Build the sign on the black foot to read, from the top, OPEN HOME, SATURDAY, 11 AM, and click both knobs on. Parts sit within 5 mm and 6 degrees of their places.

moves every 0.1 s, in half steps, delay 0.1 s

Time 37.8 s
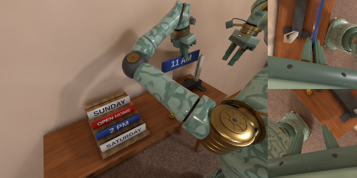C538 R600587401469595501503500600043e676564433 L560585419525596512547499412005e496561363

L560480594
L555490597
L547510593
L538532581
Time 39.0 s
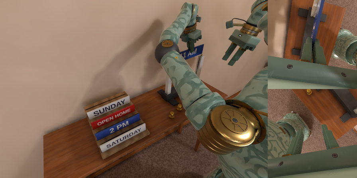C538 R600587401469595501503500600043e676564433 L577592448525596513547500412005e526560381

L499514498
L501516498
L499518498
L500522500
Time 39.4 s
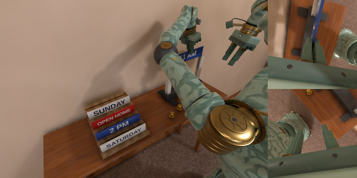C538 R600587401469595500503500600043e676564433 L577595448524596513547501412005e525561381

L500536500
L499554498e485542504
L498570499500498500500
L498580501
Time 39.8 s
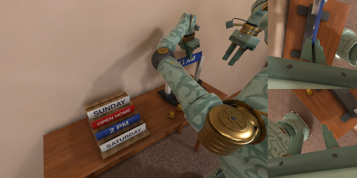C538 R600587401469595501503500600043e676564433 L576604448525596514547500412005e523567382

L500584500
L499586498
L499586498
L499584498
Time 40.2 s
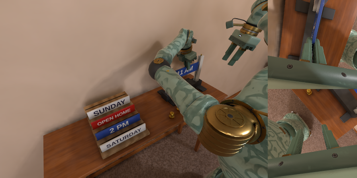C538 R600587401469595501503500600043e676564433 L576622448525596514547500412005e520578382

L500578500
L500570500
L499554498501500502500
L498536499
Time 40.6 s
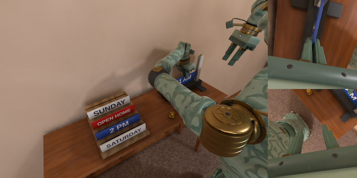C538 R600587401469595501503500600043e676564433 L577638448525596514547500412005e520588381

L498516501
hold
hold
hold
L500500500500500500500
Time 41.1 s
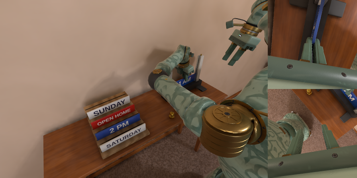C538 R600587401469595501503500600043e676564433 L577641447525596514547500412005e519590381

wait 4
L500498500
hold
hold
L500498500500500500517
hold
hold
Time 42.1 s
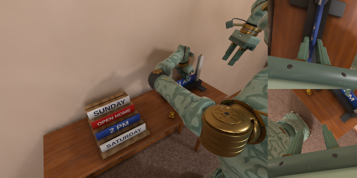C538 R600587401469595501503500600043e676564433 L576641448526596513547500412022e519590381

hold
L501494498
L499476498501500502500
L496452493
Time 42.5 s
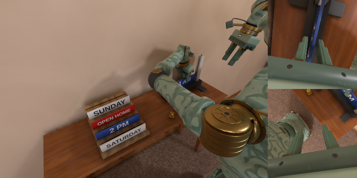C538 R600587401469595500503500600043e676564433 L577640447526596513547500412022e519590381

L490426478
L480414458
L472416441
L464424427
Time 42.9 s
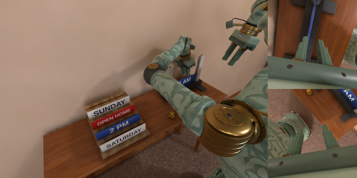C538 R600587401469595500503500600043e676564433 L573625442525596514547501412022e515582379

L458442418
L452460411
L444478407
L441490404
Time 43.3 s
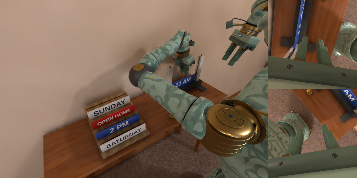C538 R600587401469595500503500600043e676564433 L564614425525596515547501412022e500576370

L438500405
L436506407e435518418
L433512410
L431516413
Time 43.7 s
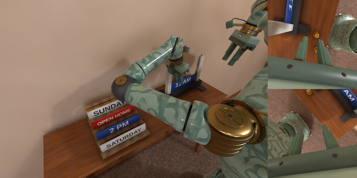C538 R600587401469595500503500600043e676564433 L551615406525596515547501412022e485578353

L428516416
L427518418
L423520421
L420520424
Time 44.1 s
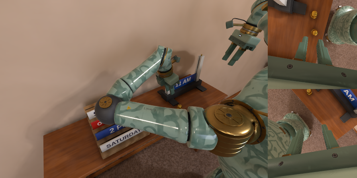C538 R600587401469595500503500600043e676564433 L535618389525596514547501412022e475581332

L416520427
L413520430
L410520433
L409518437
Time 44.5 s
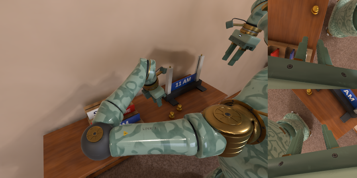C538 R600587401469595500503500600043e676564433 L518622374525596514547500412022e471582306

L406520442
L403522445
L402528450
L405534455
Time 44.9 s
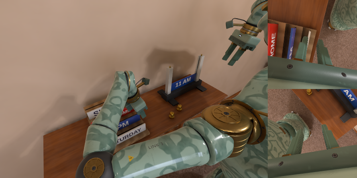C538 R600587401469595500503500600043e676564433 L498626363525596513547500412022e475581285

L416548464
L433558474
L461558486
L486548493
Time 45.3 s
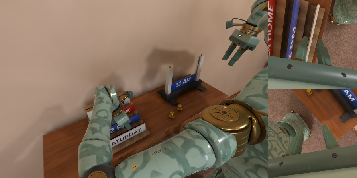C538 R600587401469595501503500600043e676564433 L482637357526596513547499412022e478580277

L498526499
hold
hold
L502502499
L502518499
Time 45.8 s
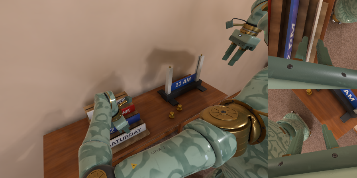C538 R600587401469595501503500600043e676564433 L482642356525596513547499412022e478581277

L502534499
L502540499
L501538498
L500524500
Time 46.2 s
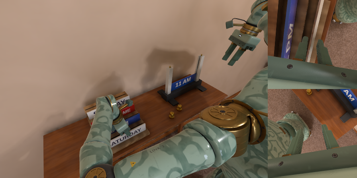C538 R600587401469595501503500600043e676564433 L482648356525596513547499412022e478581278

L500512500
hold
hold
L499498498500500500478
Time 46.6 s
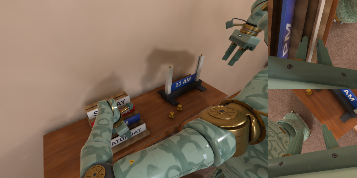C538 R600587401469595501503500600043e676564433 L482651356526596513547499412022e478582279

hold
hold
hold
hold
hold
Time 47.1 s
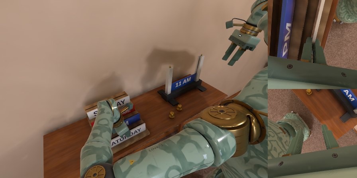C538 R600587401469595501503500600043e676564433 L482651356526596513547499412005e478582279

L502476501
L507450504
L522430521
L541424539
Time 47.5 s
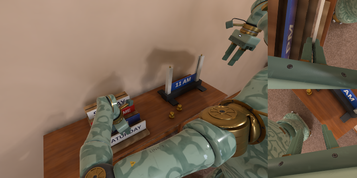C538 R600587401469595501503500600043e676564433 L483645357525596513547500412005e478581278

L556426554499500498500
L564432562
L567440565
L569444566e480498582
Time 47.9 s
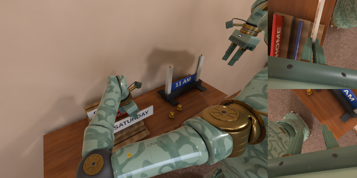C538 R600587401469595501503500600043e676564433 L494630368525596513547499412005e475582287

L571446566
L571446566
L572450568
L572450570
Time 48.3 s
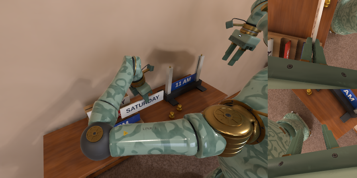C538 R600587401469595501503500600043e675564433 L509619382525596513547499412005e471581305

L572452570
L572452570
L572452568
L572452568
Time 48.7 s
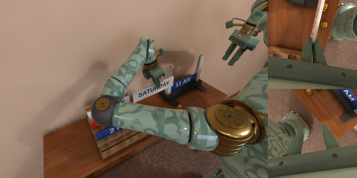C538 R600587401469595501503500600043e675564433 L524609397525596512547499412005e473578328

L572454568
L572454568
L572454570
L572454570
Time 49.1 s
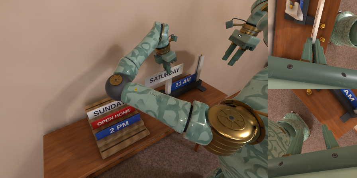C538 R600587401469595501503500600043e676564433 L539599411525596512547499412005e482572348

L572456568
L572456568
L572458570
L573458572
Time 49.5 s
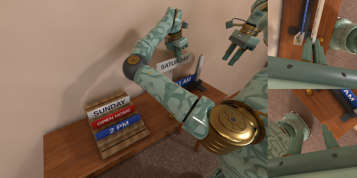C538 R600587401469595501503500600043e675564433 L554590426525596512547499412005e496564364

L573464572
L573472572
L568496569
L559518559
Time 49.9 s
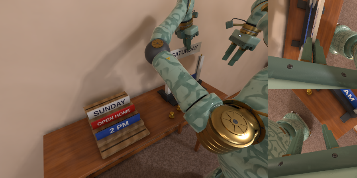C538 R600587401469595501503500600043e675564433 L570584441524596512547499412005e517556376

L534536536
L510542516
L497528503
hold
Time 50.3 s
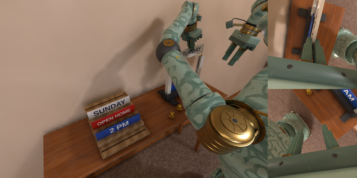C538 R600587401469595501503500600043e676564433 L577591448525596513547500412005e527559381

hold
hold
L498504499501502502500
L498508499
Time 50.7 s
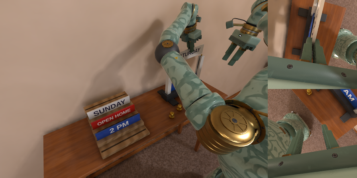C538 R600587401469595501503500600043e676564433 L577592448525596513547500412005e526560381

L499512498
L499514498
L499516498
L499518498
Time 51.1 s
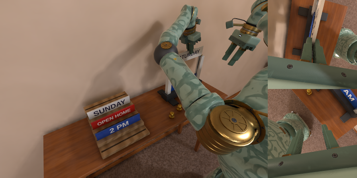C538 R600587401469595500503500600043e676564433 L576595448524596513546501411005e525561381

L499522498
L499532498
L499552498
L500568500
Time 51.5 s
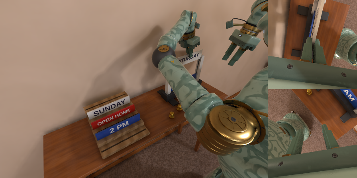C538 R600587401469595501503500600043e676564433 L576601447524596513547501411005e524565381

L500578500
L500580500501498502500
L498576499e492552502
L498566499
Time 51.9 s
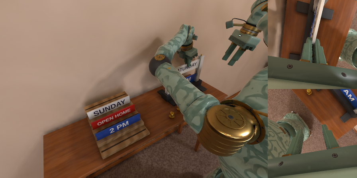C538 R600587401469595500503500600043e676564433 L576617448524596514547501412005e521574382

L499548498
L499534498
L502516499
hold
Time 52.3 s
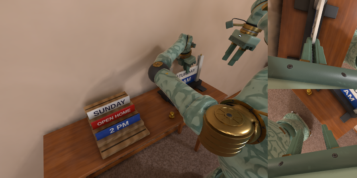C538 R600587401469595500503500600043e676564433 L576626448524596514547501412005e520582382

hold
hold
L500500500500500500500
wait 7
L500500500500500500517
hold
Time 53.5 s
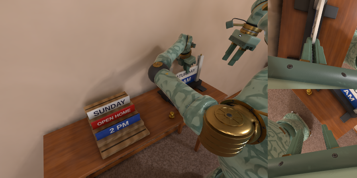C538 R600587401469595501503500600043e676564433 L576626448524596514547501412005e520582382

hold
hold
L501492498
L499470496
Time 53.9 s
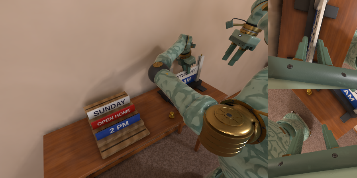C538 R600587401469595501503500600043e676564433 L576626448524596514547501412022e520582382

L495448489
L482428470
L466422449
L451426432
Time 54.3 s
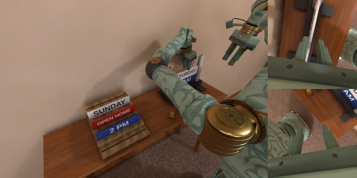C538 R600587402469595500503500600043e676564433 L574615444524596514547501412022e517577380

L443434424
L435446420
L431460419498502499500
L424474417
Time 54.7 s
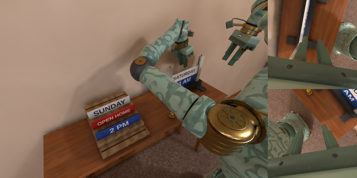C538 R600587401469595500503500600043e676564433 L561603428524596515547502412022e502570370

L420486418
L416498419e431514419
L413508422
L411518429
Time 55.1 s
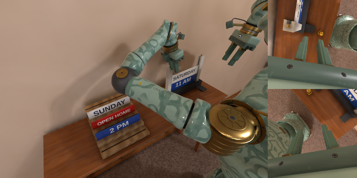C538 R600587401469595500503500600043e676564433 L544601412525596514547501412022e486570354

L410522433
L406524434
L403524439
L400526444
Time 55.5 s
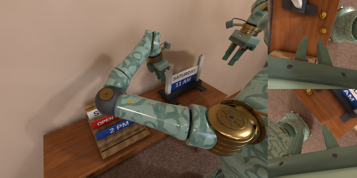C538 R600587401469595500503500600043e676564433 L525605398525596514547501412022e476574334

L400526450
L396526453
L396524457
L395524464
